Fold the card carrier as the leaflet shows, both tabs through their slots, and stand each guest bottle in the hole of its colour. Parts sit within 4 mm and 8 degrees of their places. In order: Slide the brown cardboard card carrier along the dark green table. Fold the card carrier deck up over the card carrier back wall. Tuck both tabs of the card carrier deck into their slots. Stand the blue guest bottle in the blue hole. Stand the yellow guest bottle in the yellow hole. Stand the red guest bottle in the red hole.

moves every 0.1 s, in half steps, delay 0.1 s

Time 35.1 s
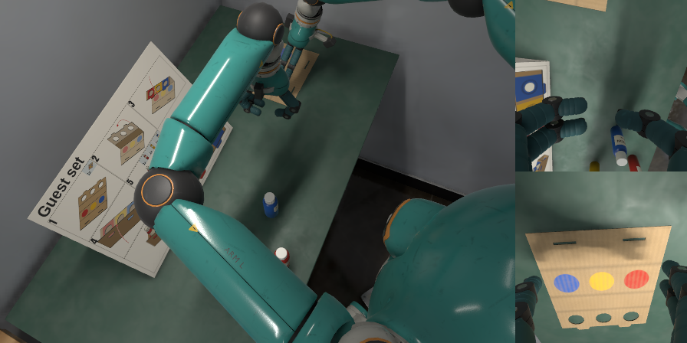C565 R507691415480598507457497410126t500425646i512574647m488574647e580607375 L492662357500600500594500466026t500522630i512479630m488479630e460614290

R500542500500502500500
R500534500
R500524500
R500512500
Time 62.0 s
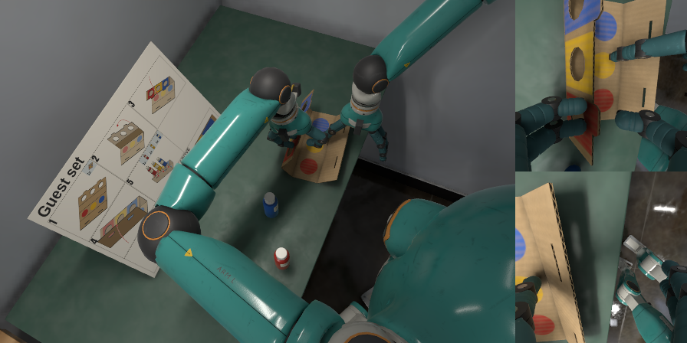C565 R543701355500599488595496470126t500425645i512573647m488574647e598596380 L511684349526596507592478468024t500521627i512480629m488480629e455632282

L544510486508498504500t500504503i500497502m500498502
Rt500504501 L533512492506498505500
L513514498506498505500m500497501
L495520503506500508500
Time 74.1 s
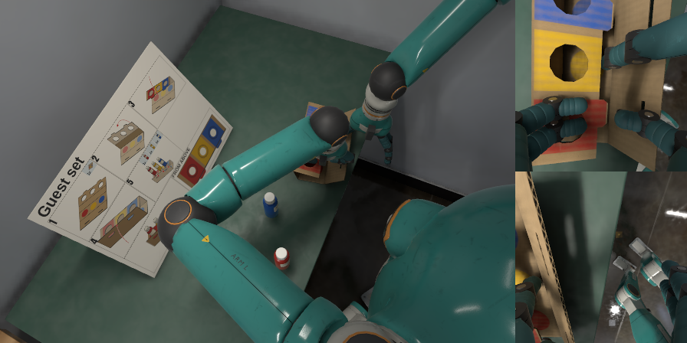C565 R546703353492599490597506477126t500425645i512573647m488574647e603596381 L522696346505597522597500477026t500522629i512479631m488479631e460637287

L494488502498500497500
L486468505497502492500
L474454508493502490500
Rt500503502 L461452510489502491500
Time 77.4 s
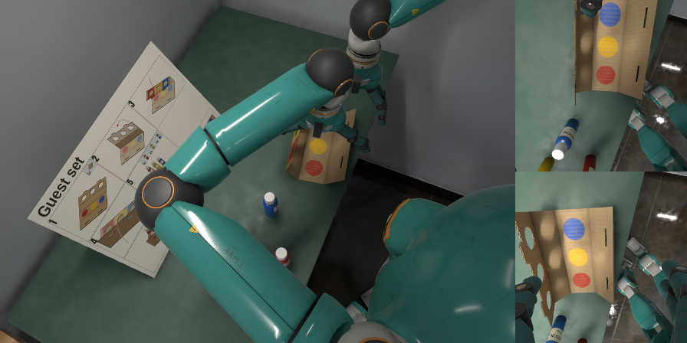C565 R536671361497599490597500477126t500425645i512573647m488574647e605582376 L515666340497600506597505477126t500601626i512398629m488398629e460615289

L505544497501500494500t500495504
L504554495500500493500t500499501
L504566495500500493500t500497502i500501501m500501501
L505574497t500498502i500502501m500503501
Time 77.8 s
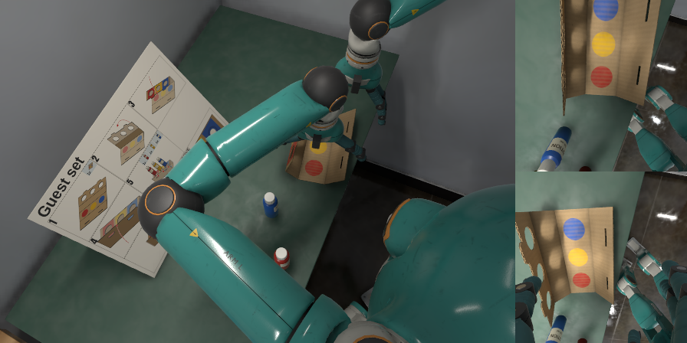C565 R536671361497599490597500477126t500425645i512573647m488574647e605582377 L516677339501600506597501477126t500597630i512405633m488404633e459621288

L503572498t500490508i500511507m500511507
L500566500t500499501i500502501m500502501
L500556500t500495504i500505503m500504503
L502546499t500495504i500504503m500505504
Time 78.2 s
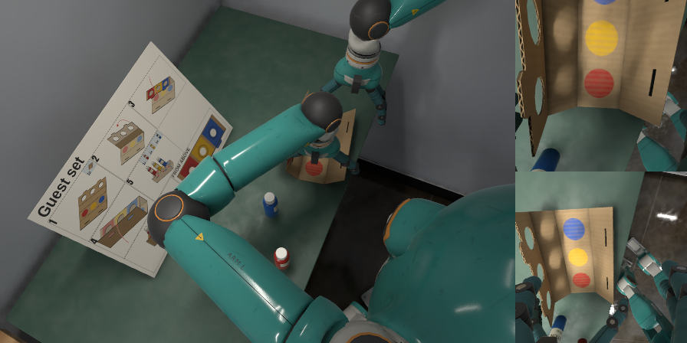C565 R536671361497599490597500477126t500425645i512573647m488574647e605582376 L517692339502600506597500477126t500591635i512410636m488410636e459630287

L500530500t500496503m500506504
Lt500496503i500505503m500501500
L500502500i500502501m500502501
Lt500497502m500502501
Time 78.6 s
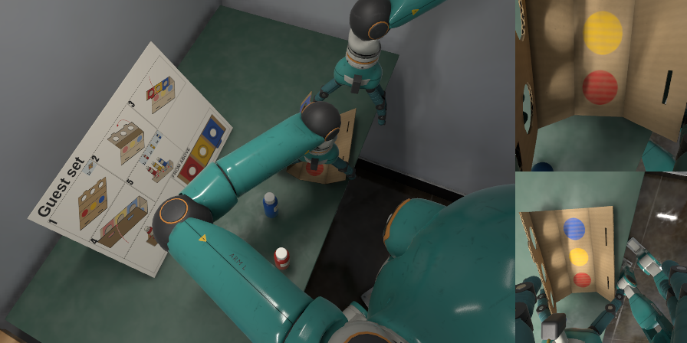C565 R536671361497599490597500477126t500425645i512573647m488574647e605582376 L517697339501600506597500477126t500587638i512415639m488414639e460634286

Lt500495502i500502501m500505503
Li500503502
Lt500496502
hold
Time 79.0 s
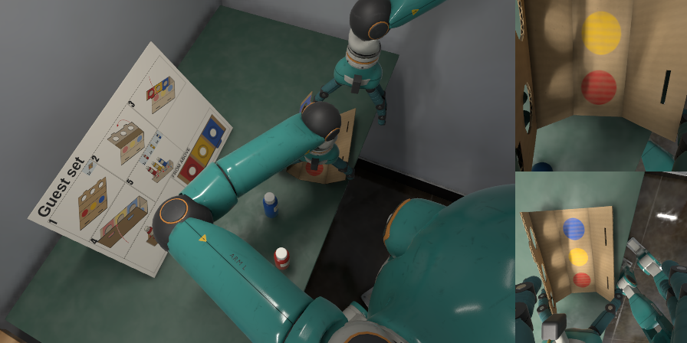C565 R536671361497599490597500477126t500425645i512573647m488574647e605582376 L517697339502600506597500477126t500582640i512417641m488417641e460634286

L498498501
L497494500i500501501m500501501
L497492500t500498501m500502501
L498492501t500497502i500502501m500503502
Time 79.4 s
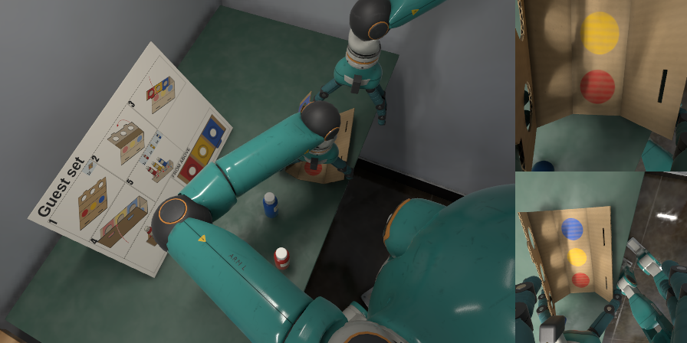C565 R536671361498599490597500477126t500425645i512573647m488574647e605582377 L516697339502600506597500477126t500581641i512418642m488418641e459634286

L498492501t500496502i500504501m500504502
L498492501t500497502i500506504m500504503
L498492501t500492503i500509504m500509504
L497492500t500492502m500509503
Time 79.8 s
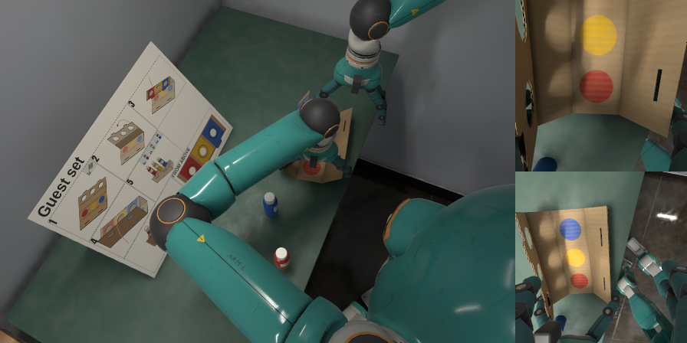C565 R536671361497599490597500477126t500425645i512573647m488574647e605582376 L516695339502600506597500477126t500578643i512422644m488422644e459633286

R500504500 L497498500t500497501i500510502m500510502
R500508500 L498504501501500502500t500508497i500514501m500513501
R500510500 L498506501t500506499i500507501m500502501
R500510500 L500506500501500504500t500497502i500501501m500501501
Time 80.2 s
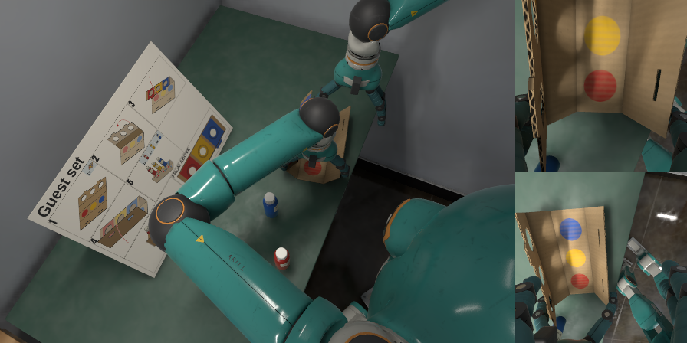C565 R536672361498599490597500477126t500425645i512573647m488574647e605583377 L515694339501600507597501477126t500578643i512435647m488435647e459632286

R500510500 L500508500t500485506i500499502m500504503
R500508500 L498508501501500504500t500481507i500502502m500510503
R500508500 L496510501501500504500t500485505i500505502m500509502
R498510501 Lt500489504i500512502m500511501
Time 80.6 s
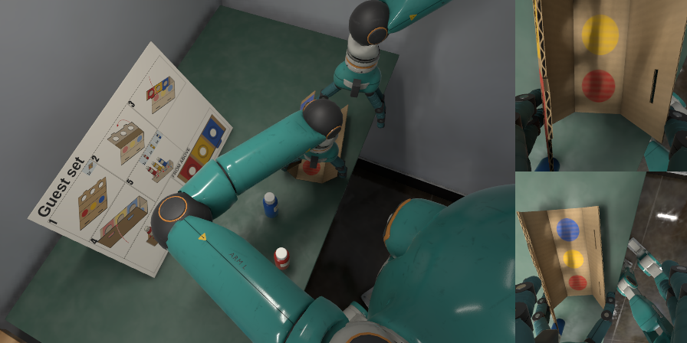C565 R536674361497599490597500477126t500425645i512573647m488574647e604584377 L515695339498600507597504477116t500568648i512434648m488436648e459632287

R498510501e492500499 L499506498501500502500t500495502i500511501m500510501
R500508500 Lt500496501i500510500m500510500e500494503
Lt500495500i500505500
Lt500494500i500503500m500505500
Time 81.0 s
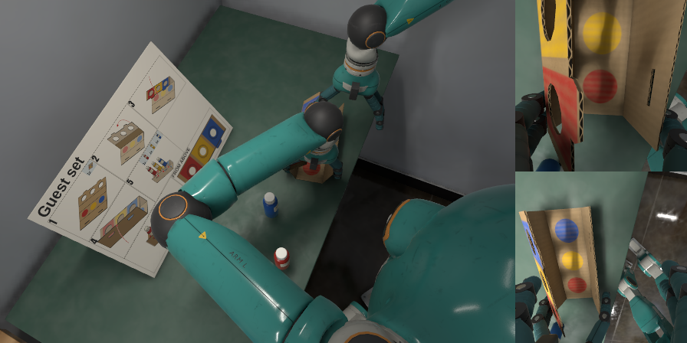C565 R536676361498599490597500477126t500425645i512573647m488574647e603584377 L515696339497600508597505477099t500561650i512445649m488446649e459632287

L500500500t500493499i500504499m500505499
Lt500494499i500507499m500506499
Lt500494498i500508499m500508499
Lt500495498i500507499m500507499
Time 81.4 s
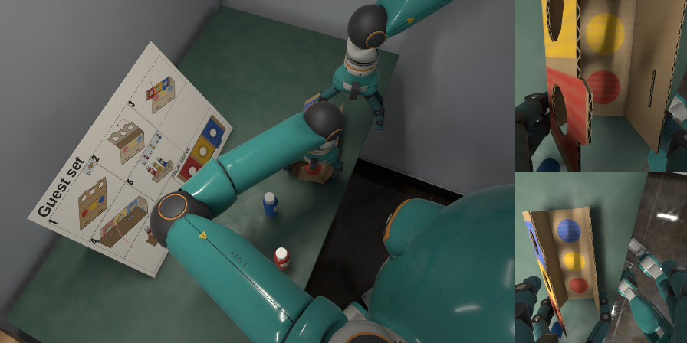C565 R536676361498599490597500477126t500425645i512573647m488574647e603584377 L515696339497600508597505477087t500554649i512450648m488451648e459632287

Lt500497498
Lt500499498i500504499
Lt500499498m500504499
hold
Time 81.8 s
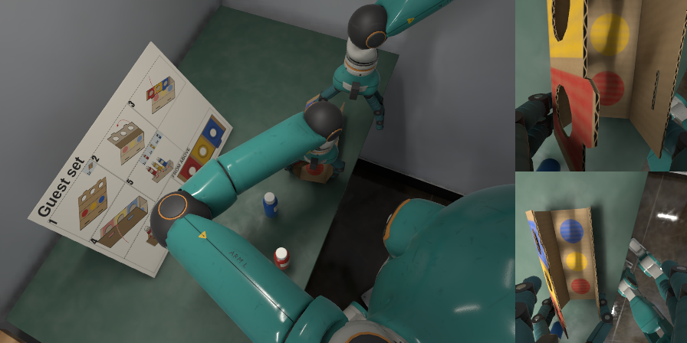C565 R536676361497599490597500477126t500425645i512573647m488574647e603584377 L515696339497600508597505477079t500552646i512455647m488455647e459632287

Lt500498500i500503500
Li500502500
Lt500499500m500502500
hold
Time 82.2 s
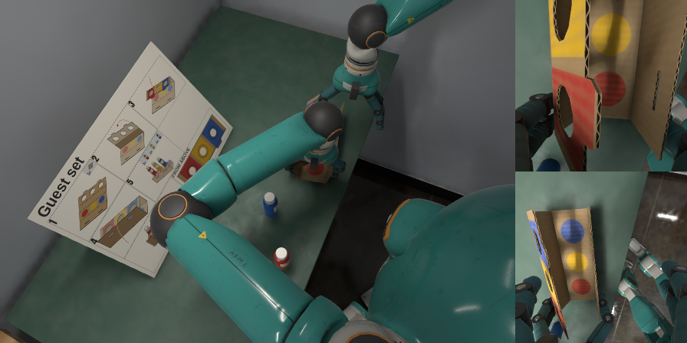C565 R536676361497599490597500477126t500425645i512573647m488574647e603584377 L515696339497600508597505477078t500551646i512456647m488457646e459632287

Li500501500m500501500
R498506501
R496518505500498500500 Lt500500501
R502528503500496500500
R513530498
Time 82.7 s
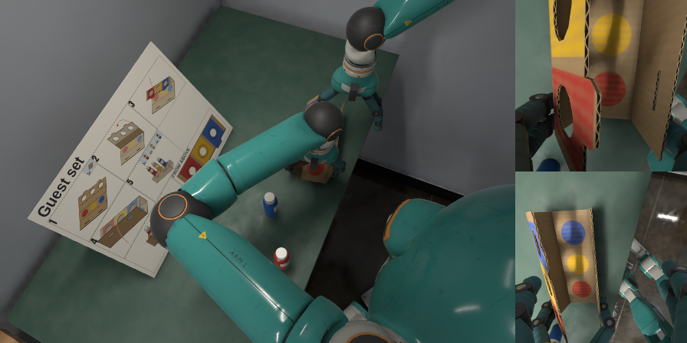C565 R536679362498599490598500478126t500425645i512573647m488574647e602585377 L515696339497600508597505477079t500552646i512456647m488457646e459632287

R521530495 Lt500499500
R521532495
R518532497 Lt500495500i500502500m500503500
R512528499t500501501 Lt500491500i500505500m500506500
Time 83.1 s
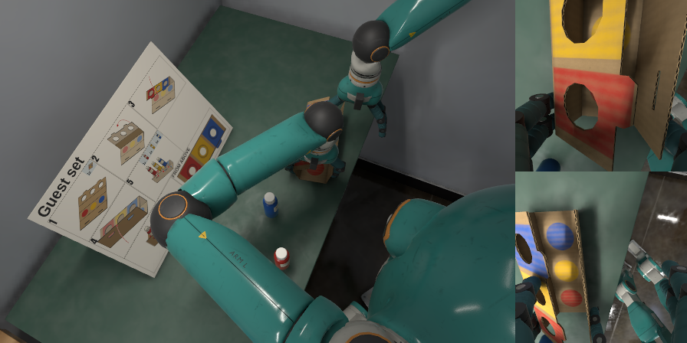C565 R540686361497599490598500479126t500424645i512573647m488574647e604588379 L515696339497600508597505477079t500552646i512456647m488457646e459632287

R507520500 Lt500487500i500508500m500509500
R506510498 Lm500509500
Lt500490499i500510499m500511499
R504500499 Lt500490499i500510499m500512499
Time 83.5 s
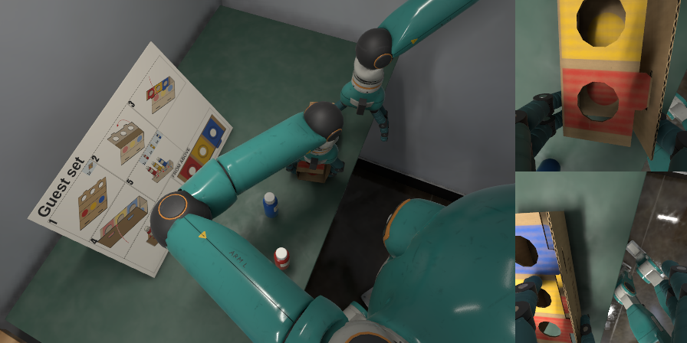C565 R542689361497599490598500479126t500425646i512573647m488574647e604590379 L515696339497600508597505477067t500544646i512460647m488461647e459632287

R504500499 Lt500490499i500510499
R504500499 Lt500489499m500512499
R506500498 L500502500m500511499
R506500498 L498504501499500498500
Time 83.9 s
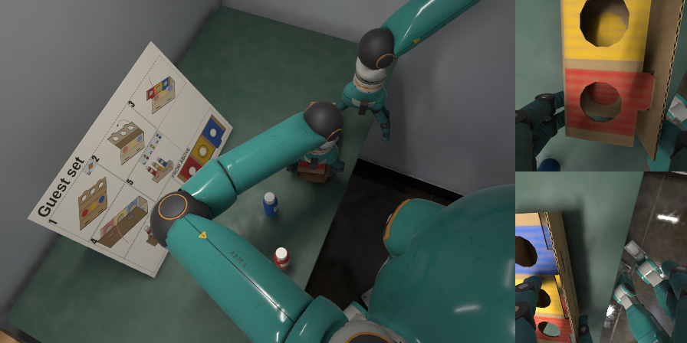C565 R542689360497599490598501479126t500425646i512573647m488574647e605589379 L515696339497600508597505477065t500544646i512462647m488462647e459632287

R504500499 L498506501
Rt500500499 L497508502499498498500
L496512501
R496498501 L496514501500498497500
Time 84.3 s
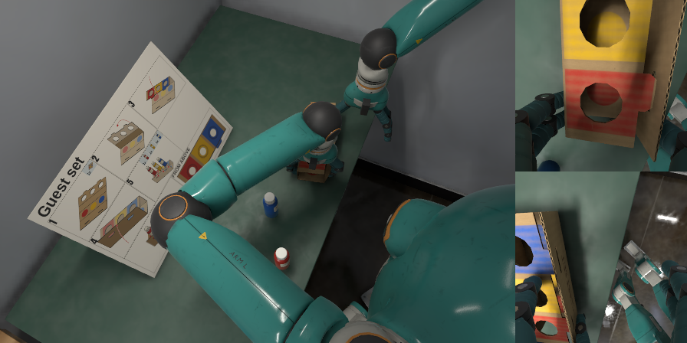C565 R543689360497599490598500479126t500425646i512573647m488574647e605589379 L515697339498600507597504478065t500544646i512462647m488463647e459632287

L496514501499498496500
R496498501 L496514501
R496498501t500500501 L496514501
L496514501498500497500
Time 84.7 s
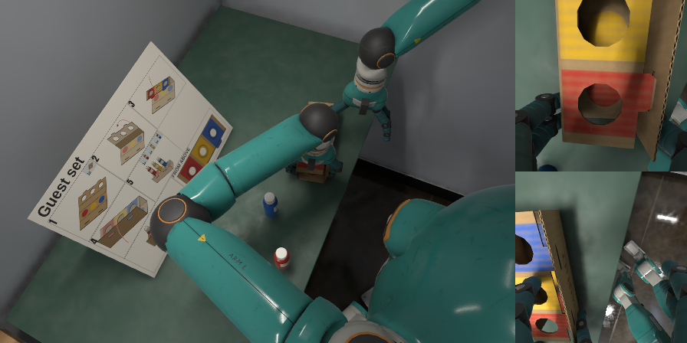C565 R543688360498599490598500479126t500425645i512573647m488574647e605589379 L514699339499600507598502478065t500545645i512463647m488463647e459633286

R497500502 L496514501
L497514500
hold
Li500506500m500509499
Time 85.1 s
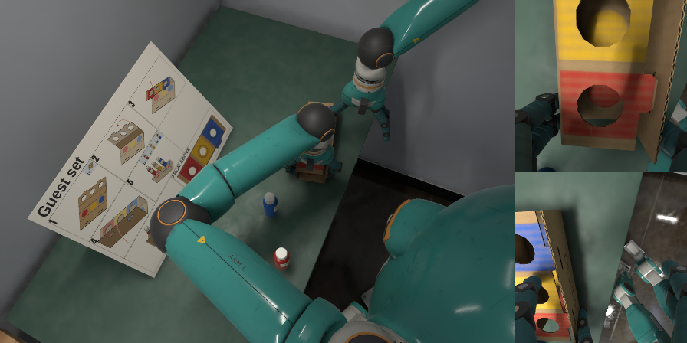C565 R542688360498599490598500479126t500425646i512573647m488574647e605589379 L514699339501600507598500478065t500545645i512463647m488463647e459634286

hold
Lt500486499i500508500m500510499
R500500500 L497512500500498503500t500486498
R500502500 L499512498501498504500m500511498
R501508502 L499512498501500504500
R501510502
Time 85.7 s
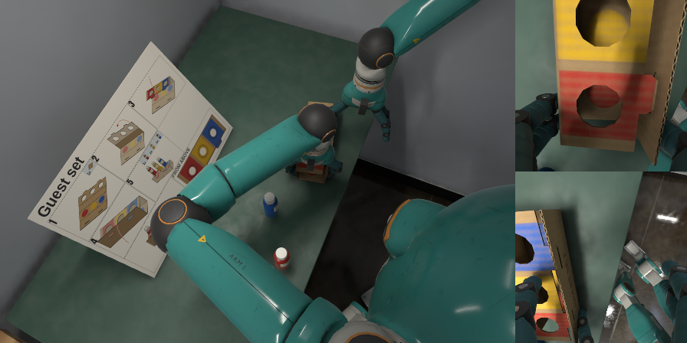C565 R542688360497599490598500479126t500425646i512573647m488574647e605589379 L514699339500600507598502479064t500544645i512463647m488463647e459634286

R500508500 L497512500500500503500
R500506500
R500506500
R500508500
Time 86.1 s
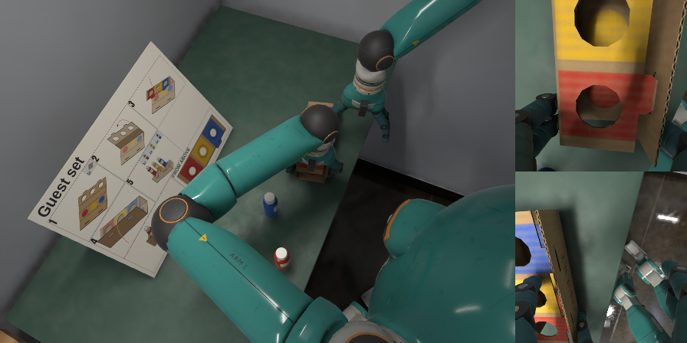C565 R542690360497599490598501479126t500425646i512573647m488574647e604590380 L514699339499600508598503478064t500544644i512463647m488463646e459634286

R500508500t500501500
R500508500
R500506503 Lt500485499i500510499m500512499
R500508503 L499510498
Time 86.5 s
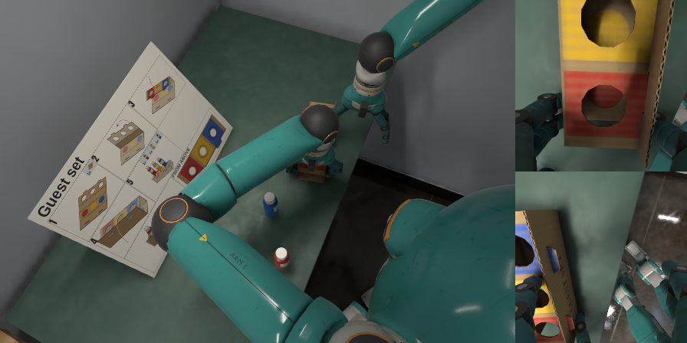C565 R542691360497599490598501479126t500425646i512573647m488574647e604591380 L514700340499600508598503478061t500542644i512464647m488465646e459634286

R500510500
R500508500
R500504500499500496500t500501500
R500500500t500501500
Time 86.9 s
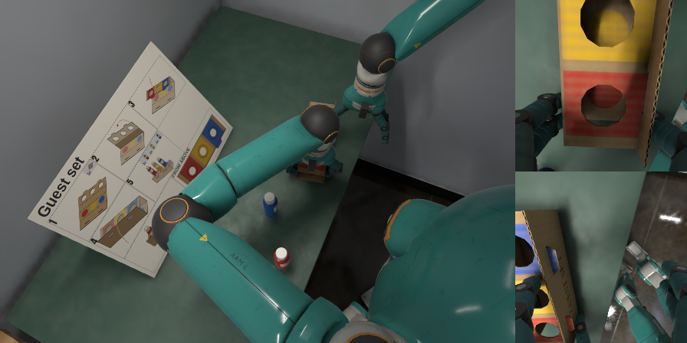C565 R542691360496599490598502479126t500425645i512573647m488574647e605591380 L515700339498600508598503478061t500542644i512464647m488464646e459634286

R498496501
R498496501
hold
hold
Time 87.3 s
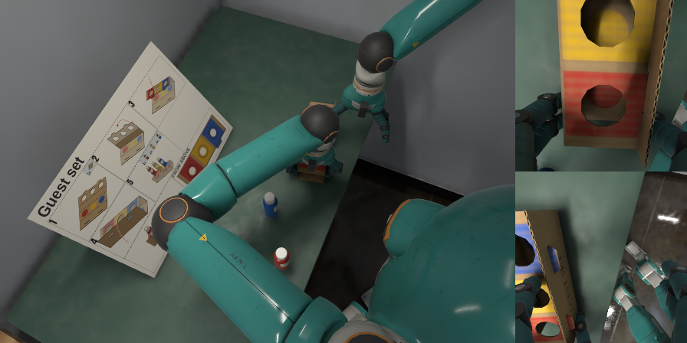C565 R542691360497599490598501479126t500425645i512573647m488574647e604591380 L514699339498600508598503478061t500542645i512464647m488464646e459634287

R501496502 L497506500t500493500i500505500m500507500
R501494502e498492497 L497504500t500499500i500501500m500501500
R497492502 L499502498t500501500i500498500m500498500
R493490500 L499502498t500502500i500497500m500497500
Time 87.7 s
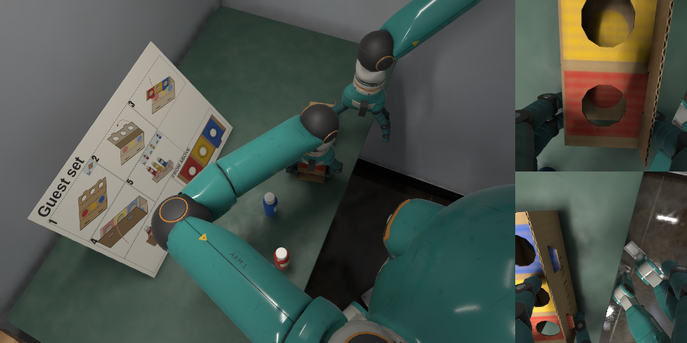C565 R543690361498599490598500479126t500425645i512573647m488574647e604590379 L514699340498600507598503478062t500543645i512464647m488464646e459634287

R491484501 L500498500t500503500i500496500m500496500
R491482501 L500496500t500508500i500490500m500490500
R491480501 L500490500t500511500i500487499m500487500
R494474502 L500482500t500507500
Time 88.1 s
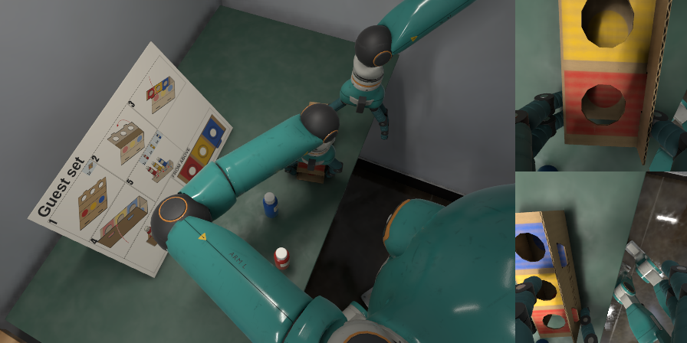C565 R541687361498599490598500479126t500425645i512573647m488574647e604588379 L514699339498600507598504478070t500547645i512459647m488460646e459633287

R497464502 L500466500m500493500
R500452500 L500450500t500491501i500504500m500505500
R507438503500502500500 L498432501t500484501i500512500m500512500
R517430510502506499500e535462488 L496420498
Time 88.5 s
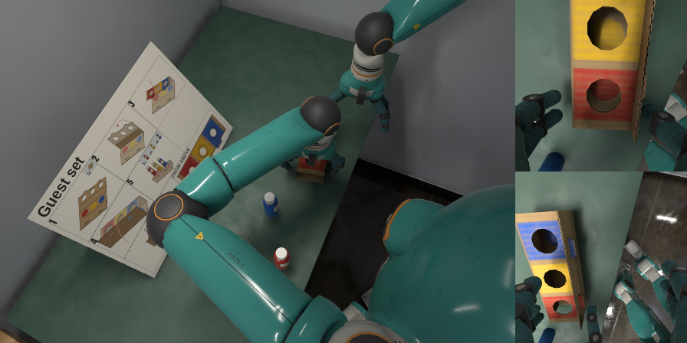C565 R540678361498599490598500479126t500425645i512573647m488574647e606585378 L514691339498600508598504478086t500552645i512449646m488450647e458629287

R542446529505516497500 L482418481497498500500i500512500m500512500
R566472546509524496500 L464428462494498499500t500497500i500505500m500505500
R571494550509526496500 L447462442493500497500t500497500i500505500m500505500
R562496544508524497500 L435484431493500497500t500500499i500501500m500501500
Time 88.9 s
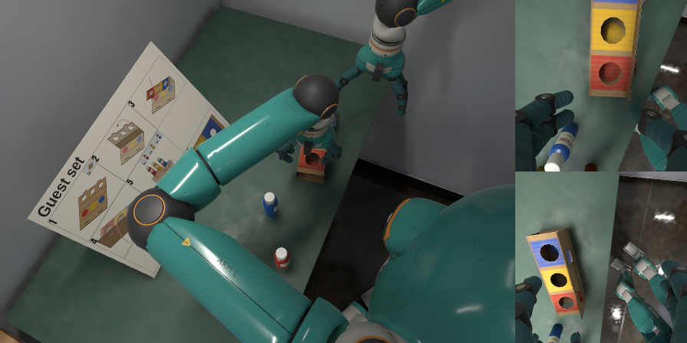C565 R549667367498600494595500468126t500425645i512573647m488574647e618578376 L510674335498600506598503479058t500538646i512463647m488463647e455619283

R548500535507518495500 L435498431492498499500t500496499i500504500m500504500
R537500525505514497500 L442502438493498497500t500497500i500503500m500502500
R520500515503508498500 L454502452494500499500t500495500i500503500m500503500
L466500465496500501500t500499500i500501500m500501500
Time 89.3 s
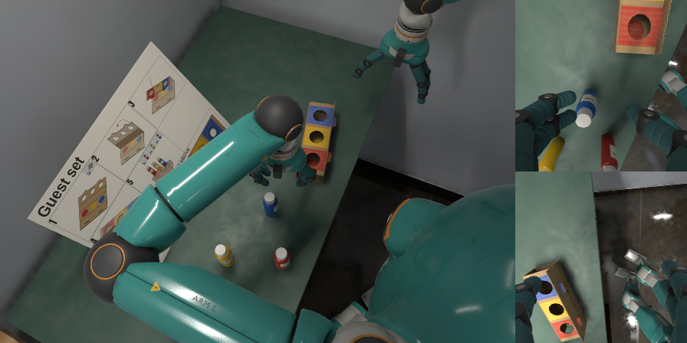C565 R560667375500600499589500455126t500425645i512573647m488574647e629579375 L496672320500600502598500480052t500535645i512466647m488466647e445617265

R501500502500500500500 L482500481
Lt500501500
hold
hold
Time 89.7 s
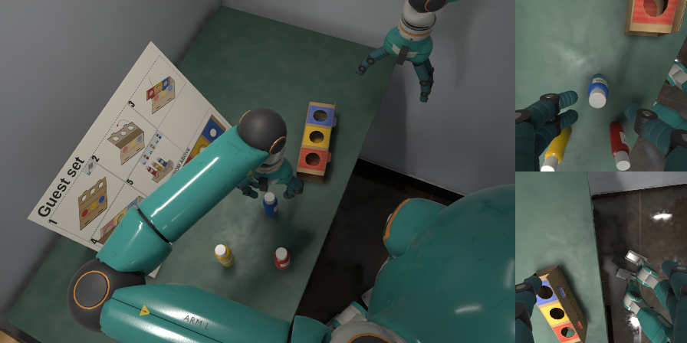C565 R561667376500600500589500454126t500425645i512573647m488574647e630579374 L492672315500600500598500480050t500534645i512467647m488467647e443616259

R499502498
L500504500i500501500
L497516500t500496500i500503500m500503500
L496530498t500500501i500501500m500501500
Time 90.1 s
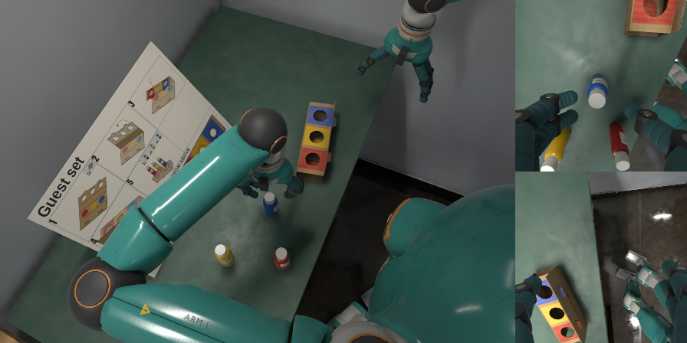C565 R561667376500600500589500454126t500425645i512573647m488574647e630579374 L492672315500600500598500480050t500534645i512467647m488467647e443616259

L499542498t500497500i500503500m500503500
L500546500t500501500i500499500m500499500
L500542500i500499500
L500534500i500499500m500499500
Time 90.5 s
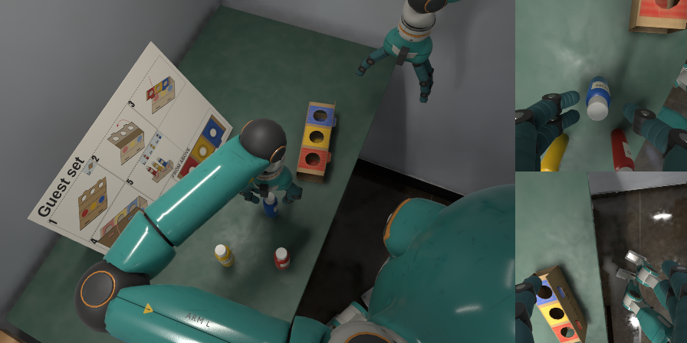C565 R561667376500600500589500454126t500425645i512573647m488574647e630579375 L491681315500600499598500480046t500532646i512469647m488469647e443621259

L500518500
hold
L500500500
Lt500492500i500509500m500509500
Lt500488500i500512500m500512500
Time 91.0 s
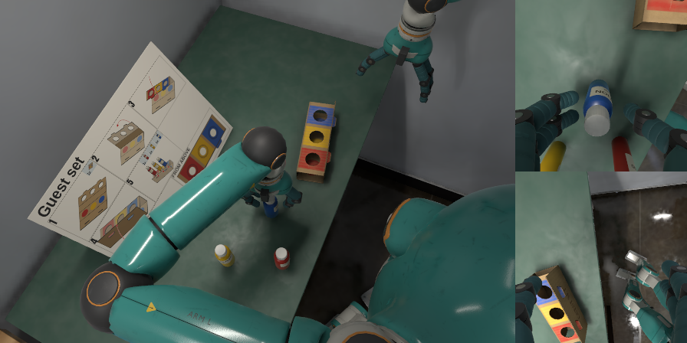C565 R561667376500600500589500454126t500425645i512573647m488574647e630579374 L491685315500600500598500480048t500533645i512468647m488468647e443623259

Lt500488500i500512500m500512500
Lt500497500i500501500m500501500
Lt500495499i500504499m500504499
Lt500490496i500508497m500508497
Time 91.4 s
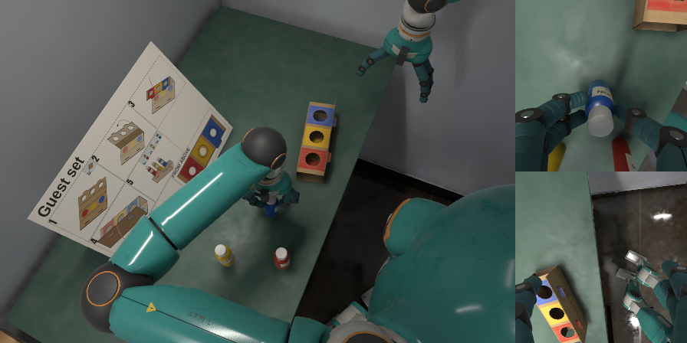C565 R561667376500600500589500454126t500425645i512573647m488574647e630579374 L491685315500600500598500480027t500523646i512478647m488478647e443623259

Lt500484494i500513496m500513496
Lt500486495
hold
hold
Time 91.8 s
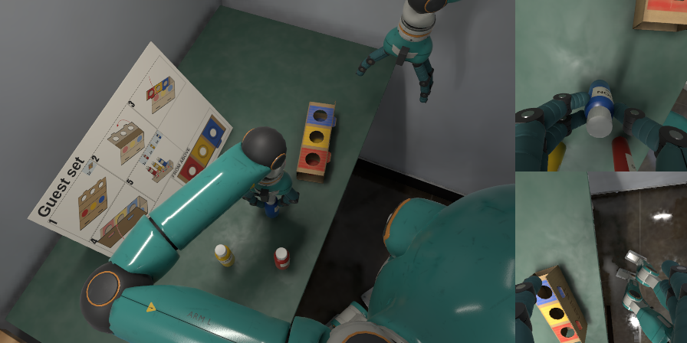C565 R561667376500600500589500454126t500425645i512573647m488574647e630579374 L491685315500600500598500480023t500520645i512480646m488479646e443623259

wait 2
L500480500
L500456500
L501434502
L503426508i500507498m500513496
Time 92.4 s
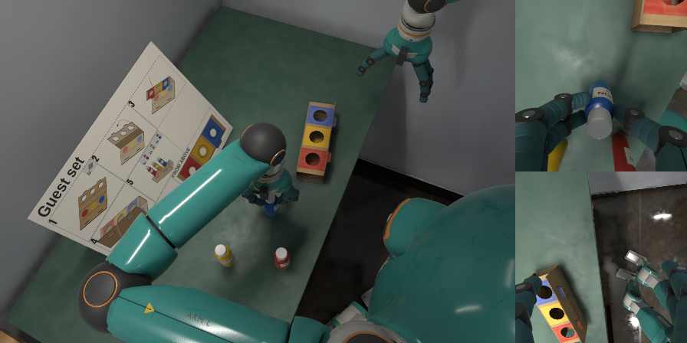C565 R561667376500600500589500454126t500425645i512573647m488574647e630579374 L491681315500600500598500480022t500520645i512482646m488479646e443621259

L517432535
L532450563i500503499
L544472584e537488589
Re498494497 L550492592e546494595
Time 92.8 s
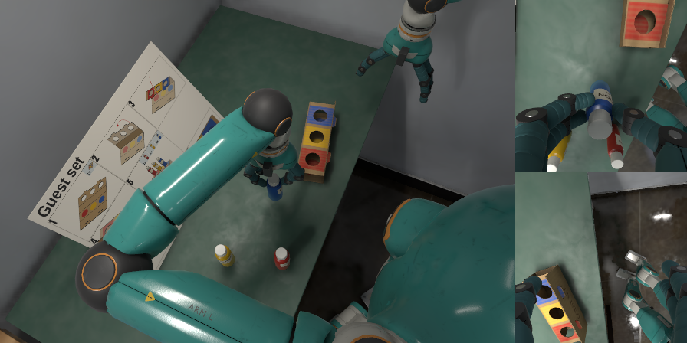C565 R561667376500600500589500454126t500425645i512573647m488574647e630579374 L495666322500600500598500480021t500519644i512485645m488478647e446615267

L550500592
L548498593i500502500m500515495
L549500595
L549502595
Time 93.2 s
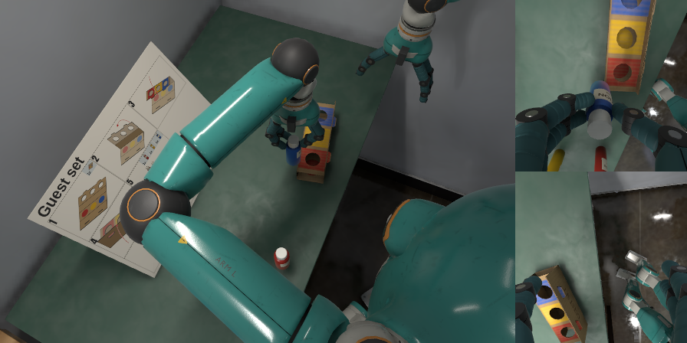C565 R561667376500600500589500454126t500425645i512573647m488574647e629578374 L506665343500600499598500480021t500519644i512485645m488478647e458614287

L548502593
L547500589
L542502581
L534506566
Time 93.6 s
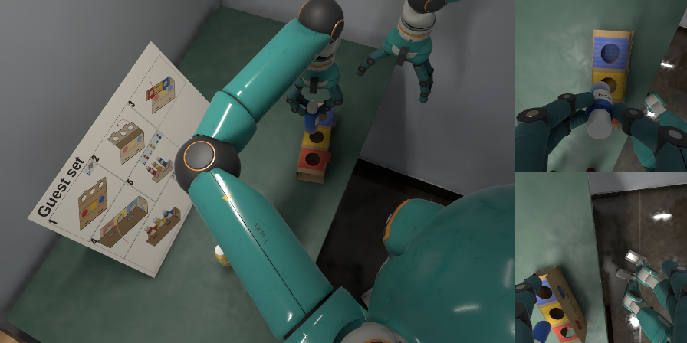C565 R561667376500600500589500454126t500425645i512573647m488574647e629578374 L517665363500600499598499480021t500519644i512485645m488478647e475614303

L522516546
L511522526
L504514512
L501504502
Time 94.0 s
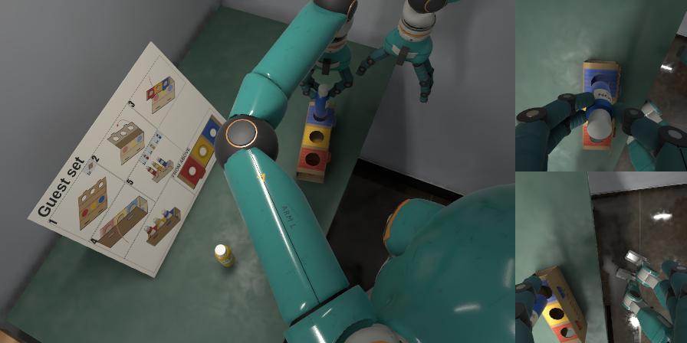C565 R561667376500600500589500454126t500425645i512573647m488574647e629578374 L523668374500600499598499480021t500519644i512485645m488478647e486615309

hold
hold
L498510501
L498520501
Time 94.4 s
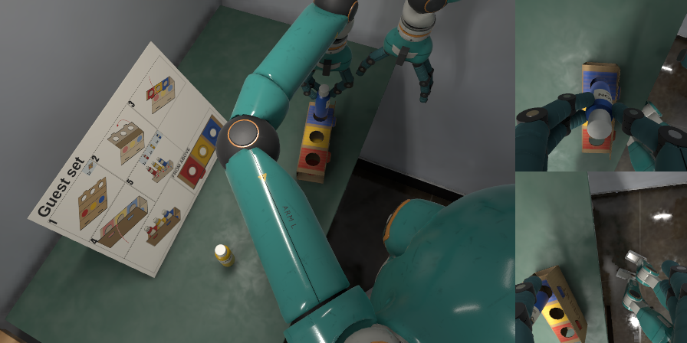C565 R561667376500600500589500454126t500425645i512573647m488574647e629578374 L523669374500600500598500480021t500519644i512485645m488478647e487615309

L500528500
L502532499
L500538497
L500540500
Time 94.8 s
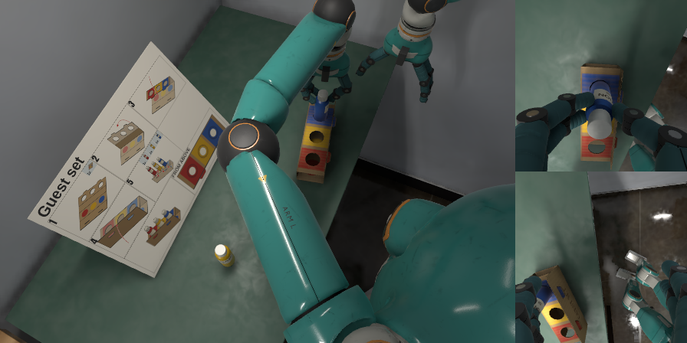C565 R561667376500600500589500454126t500425645i512573647m488574647e629578374 L523675374500600500598500480021t500519644i512485645m488478647e486618309

L500538500m500516494
L500532500
L500524500
L500518500
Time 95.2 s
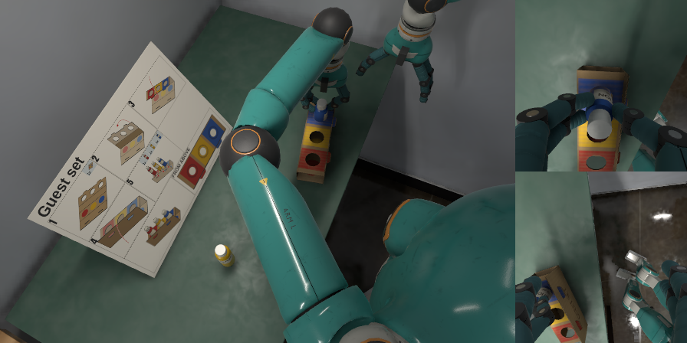C565 R561667376500600500589500454126t500425645i512573647m488574647e629578374 L523683374500600500598500480021t500519644i512485645m488478647e487623309

L499512498
hold
hold
hold
L500500500500500500500
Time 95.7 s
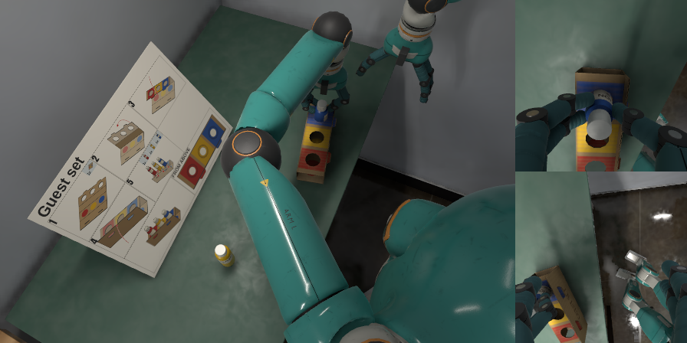C565 R561667376500600500589500454126t500425645i512573647m488574647e629578374 L523684375500600500598500480021t500519644i512485645m488478646e487623309

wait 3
L500500500
hold
hold
Li500501500
Lt500489496
Lt500495498m500508498
Lt500501500i500500499m500500501
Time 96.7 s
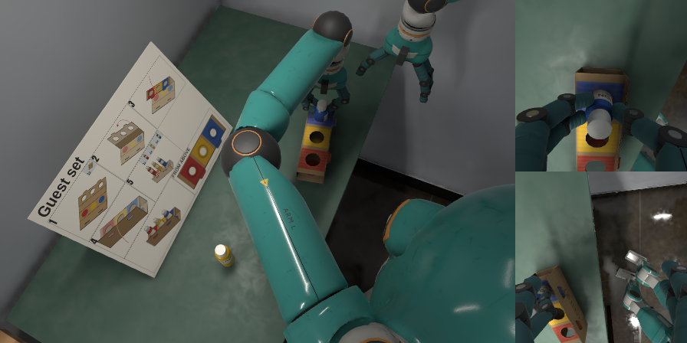C565 R561667376500600500589500454126t500425645i512573647m488574647e629578374 L523684375500600500598500480021t500519644i512485646m488478646e487623309

Lt500502500i500498500m500498500
Lt500503500i500497500m500497500
hold
Lt500501500i500499500m500500499
Lt500508501i500488501m500492500
L499498498t500506501i500491501m500498500
